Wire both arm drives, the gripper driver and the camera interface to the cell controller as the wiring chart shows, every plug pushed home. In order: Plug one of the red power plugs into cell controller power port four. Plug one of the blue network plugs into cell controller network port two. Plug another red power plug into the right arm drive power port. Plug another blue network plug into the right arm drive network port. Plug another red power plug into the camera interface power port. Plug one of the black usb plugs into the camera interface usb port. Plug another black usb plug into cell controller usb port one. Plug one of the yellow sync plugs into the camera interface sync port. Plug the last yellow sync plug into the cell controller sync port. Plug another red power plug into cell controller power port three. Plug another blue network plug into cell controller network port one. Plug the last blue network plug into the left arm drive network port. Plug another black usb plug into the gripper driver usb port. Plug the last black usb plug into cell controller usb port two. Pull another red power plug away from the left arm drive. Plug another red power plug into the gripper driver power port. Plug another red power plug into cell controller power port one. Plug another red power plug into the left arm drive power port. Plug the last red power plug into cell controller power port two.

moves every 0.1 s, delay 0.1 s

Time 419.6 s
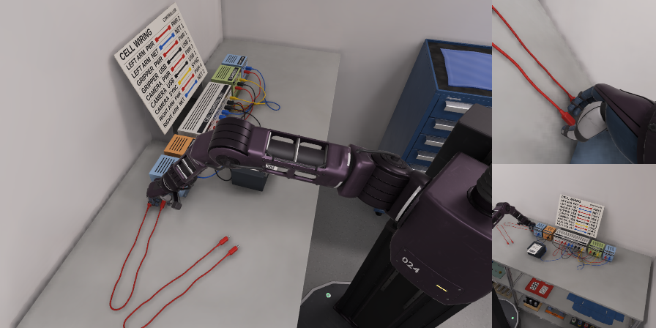C547 R431706397502599517401500512024t512521605i520558606m506557606r492534555l482533550e492613367

Ri500494500m500494500
Rt500506500i500494500m500494500
Rt500506500i500494500m500494500
Rt500506500i500494500m500494500
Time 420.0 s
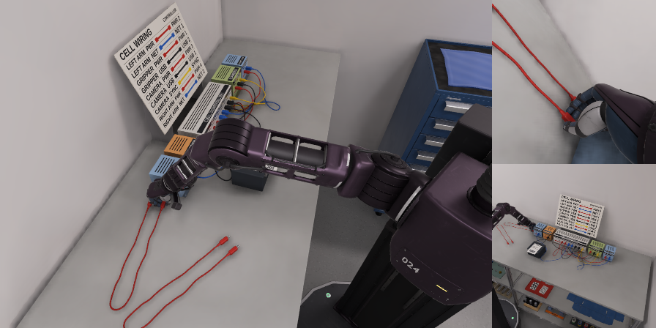C547 R431707398502599517401500512010t512528605i520550606m506550606r492534555l482533550e492613367

Rt501504499i499497499m500498499
Rt501510496i499496498m499496497r500500499l500500499
Rt502515494i498494497m499494496r500500497l500500498
Rt502516494i499493497m499493496l501500498
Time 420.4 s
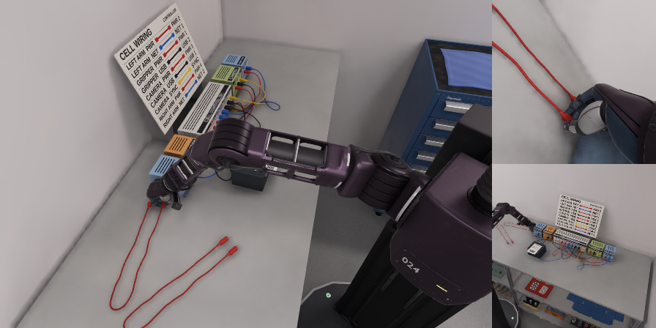C547 R431707398502599517401500512008t512529605i520549606m505549606r492534554l482533549e492613367

Rl501500498
Rr500500498l501500498
Rt501514495r500500498
R503497497
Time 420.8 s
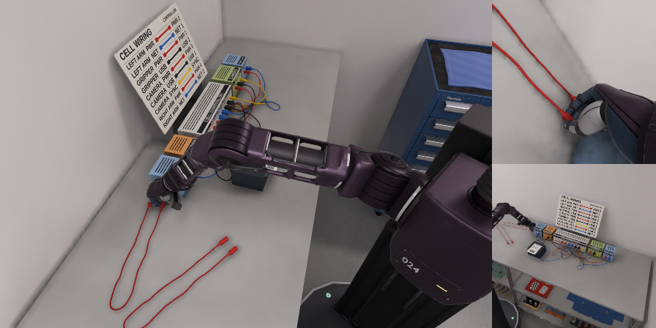C547 R431707398502599517401500512007t512529605i520549605m505549605r492534552l483533547e492613367

R507492493501499500500r500500498l500500498
R515489489501498500500
R525491486500496500500
R534495485500495500500t502514495r499501498l500501498
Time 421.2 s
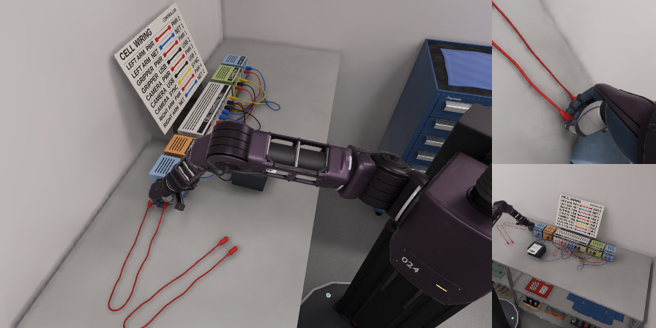C547 R436704394501598518400500509007t512529605i520549605m505549605r492534550l483533545e491609358

R541498485500494500500
R546499487500493500500
R549499491500493500500e501497484
R549499495500494499500r500501499l500501499e501497492
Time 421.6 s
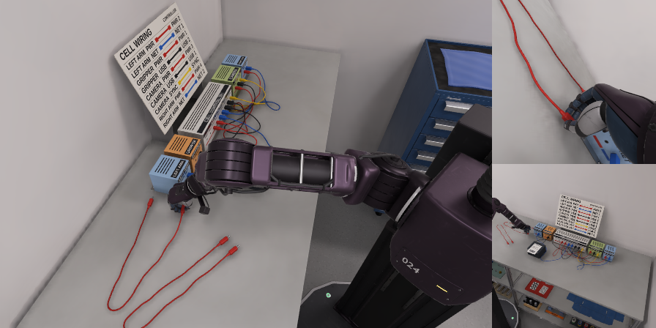C547 R453703390499598518400499500007t512529604i520549605m505549605r491535548l482534543e492608346

R550500497500494499500e500500496
R549500496500494499500e499506493
R548500496500495499500e499513492
R543501497499495499500e498516496
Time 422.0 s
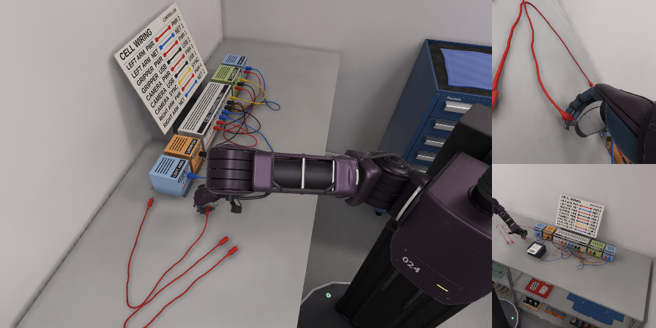C547 R472703389498598519400500492007t512529604i520549605m505549605r491535547l482535543e492609343

R537504498499495500500e497516503
R528506499500495500500e497513508
R519509499500496500500
R511508498
